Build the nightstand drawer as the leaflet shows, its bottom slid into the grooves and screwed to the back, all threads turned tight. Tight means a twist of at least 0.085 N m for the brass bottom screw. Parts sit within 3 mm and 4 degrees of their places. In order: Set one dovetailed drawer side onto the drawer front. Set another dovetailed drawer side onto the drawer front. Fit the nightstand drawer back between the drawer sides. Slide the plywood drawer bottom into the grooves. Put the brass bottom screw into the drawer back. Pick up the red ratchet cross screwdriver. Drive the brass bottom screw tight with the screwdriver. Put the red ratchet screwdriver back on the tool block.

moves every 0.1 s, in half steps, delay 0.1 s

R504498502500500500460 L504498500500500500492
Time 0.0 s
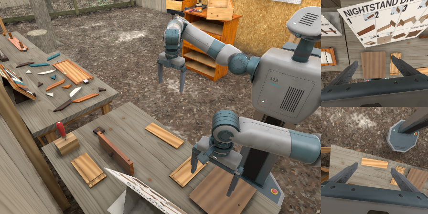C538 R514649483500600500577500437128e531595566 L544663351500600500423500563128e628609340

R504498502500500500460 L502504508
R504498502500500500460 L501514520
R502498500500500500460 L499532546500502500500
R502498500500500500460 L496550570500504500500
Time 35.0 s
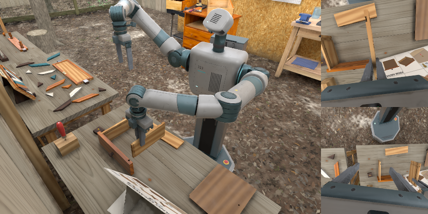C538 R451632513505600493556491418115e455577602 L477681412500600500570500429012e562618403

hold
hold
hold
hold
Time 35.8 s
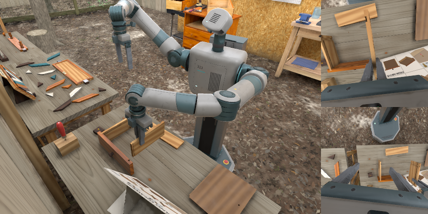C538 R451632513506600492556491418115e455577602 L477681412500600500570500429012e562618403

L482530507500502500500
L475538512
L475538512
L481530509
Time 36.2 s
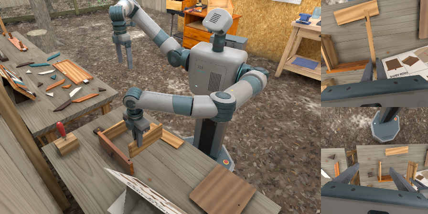C538 R451632513505600493556491418115e455577602 L473687413500600500570500428012e558622406

L490516505
hold
hold
hold
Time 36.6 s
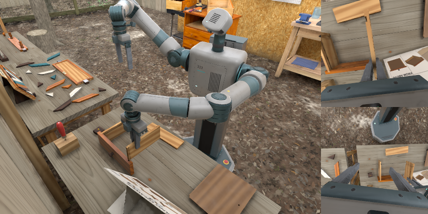C538 R451632513505600493556491418115e455577602 L471689414500600500570500428012e556623407

hold
L504500504
L504504506500502500500
L504506506
L504508502
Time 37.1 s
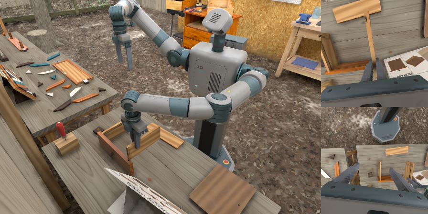C538 R451632513505600492556491418115e455577602 L471690414500600500569500428012e556624407

L504506500
L504506500
L504504500
L502502500
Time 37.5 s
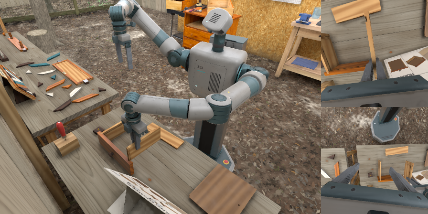C538 R451632513505600492556491418115e455577602 L471691414500600500569500428012e556625406

L502502500
L500504498
L502508500
L502510500
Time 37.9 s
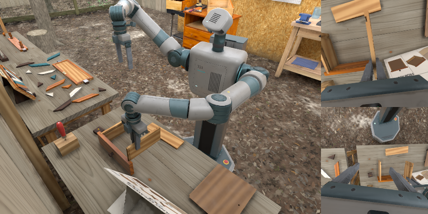C538 R451632513505600492556491418115e455577602 L471691414499600499569500428012e556625406

L504506502
hold
hold
hold
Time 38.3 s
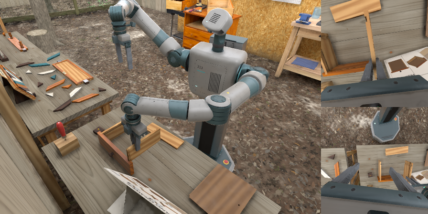C538 R451632513505600493556491418115e455577602 L471693414500600500569500428012e556626406

hold
hold
L502510502
L502524502
L502546502
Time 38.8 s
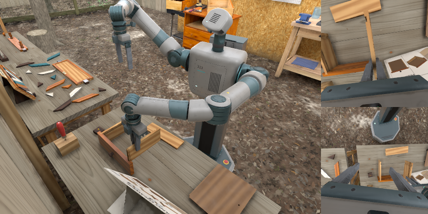C538 R451632513505600492556491418115e455577602 L471694414500600500569500428012e556626406

L502560502
L504570502
L504570502
L504564502
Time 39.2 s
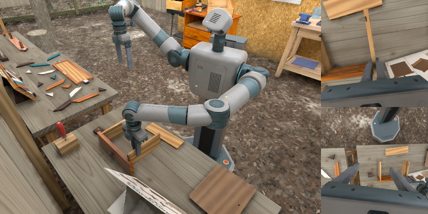C538 R451632513505600493556491418115e455577602 L471704414500600500569500428012e556631406

L504554500
L502538500
L502522500
hold
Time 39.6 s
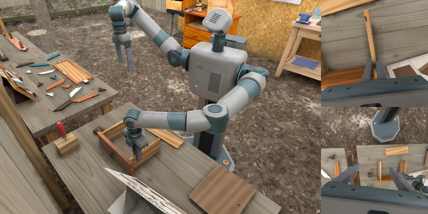C538 R451632513505600492556491418115e455577602 L471714414500600500569500428012e556638406

hold
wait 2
L504500502500500500523
hold
hold
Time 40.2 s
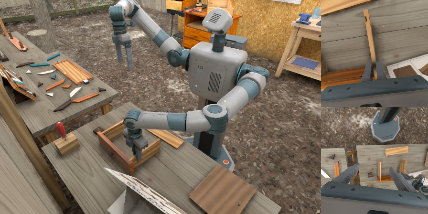C538 R451632513505600492556491418115e455577602 L471714414500600500569500428034e556638406

L502498500
L502492500
L502484500
L502466500
L504442502
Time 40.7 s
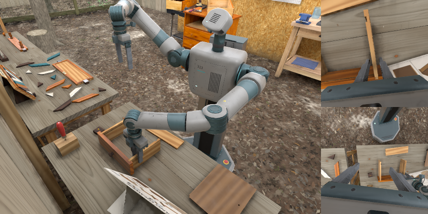C538 R451632513505600493556491418115e455577602 L471713414500600500569500428035e556637406

L504428502
L504432502
L504452500
L502472500
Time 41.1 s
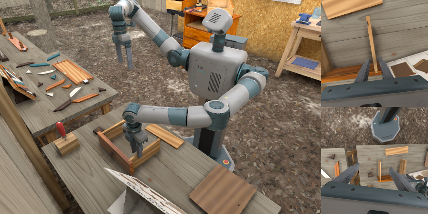C538 R451632513505600493556491418115e455577602 L471704414500600500569500428035e556632406

L502488500
hold
hold
hold
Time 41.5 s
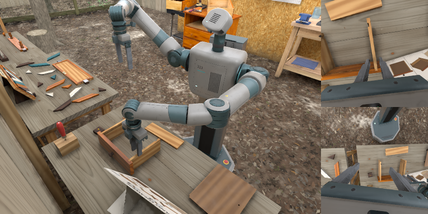C538 R451632513506600493556491418115e455577602 L471700414500600500569500428035e556630406

R504498502500500500460 L515496513500512502540
R504498500500500500460 L528494528500526502540
R504498500500500500460 L549490551500550500540
R504498500500500500470 L567486574500570500527
L582484591500588500500
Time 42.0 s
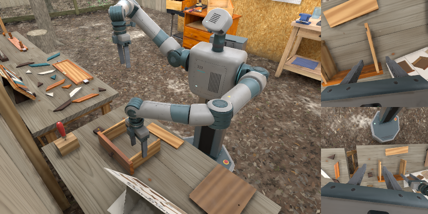C538 R451632513506600493556491418061e455577602 L474700418499600500559500419086e559629403

L590484601502596500500
L594484603502600498500
L596484604502600498500
L594482605502602498500
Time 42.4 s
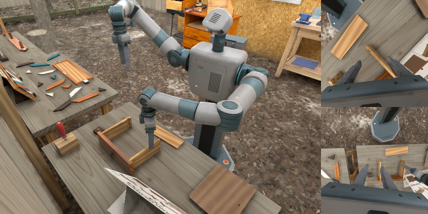C538 R451632513506600493556491418045e455577602 L490697436499600500503500400102e567627398

L594486605502600498500
L588500597502588498500
L581522587502574498500
L566556566502550498500
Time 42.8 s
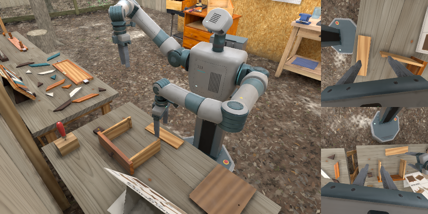C538 R451632513506600493556491418045e455577602 L503695451499600500454499411102e569626397

L549584549502530498500
L532598530
L519598517502504498500
L510578507
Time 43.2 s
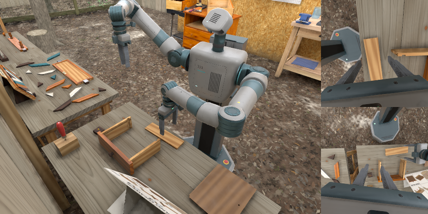C538 R451632513506600493556491418045e455577602 L512709461500600501435500424102e568637397

L506556504
L504530502
hold
hold
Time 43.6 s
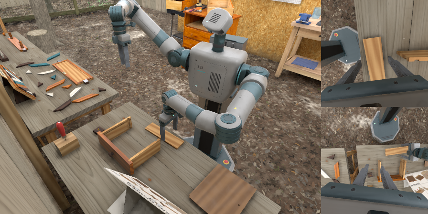C538 R451632513506600493556491418045e455577602 L513719461501600501435501424102e568642397

hold
L502506500
L502514500e498506502
L500526500e498514502
L500532500e498516502
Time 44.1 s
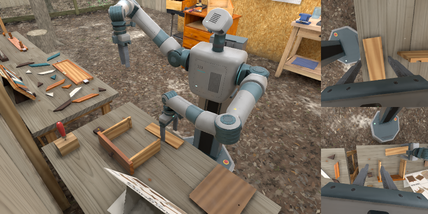C538 R451632513506600493556491418045e455577602 L513720461501600501435501424102e568643397

L500534500
L502526498
L502516500
hold
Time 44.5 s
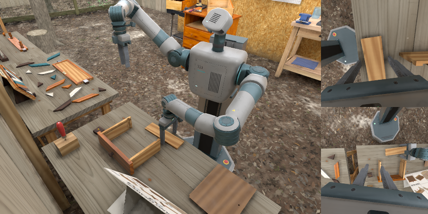C538 R451632513506600493556491418045e455577602 L512726461501600501435501424102e567646397

hold
L502498500
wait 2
L502498500500500502460
L502498500500500502460
